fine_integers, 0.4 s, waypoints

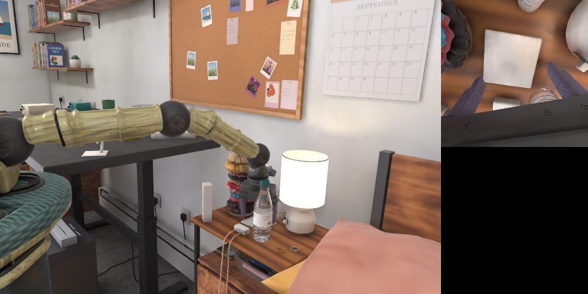R 402 -608 191, 11 -6 -99, -40 -92 1, 99. Camera -641 -524 672, 97 5 -23, 5 -100 2
40198,-60764,19145,30377,-6305,1914,9861

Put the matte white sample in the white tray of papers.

40343,-60683,18926,30313,-6990,1644,9861
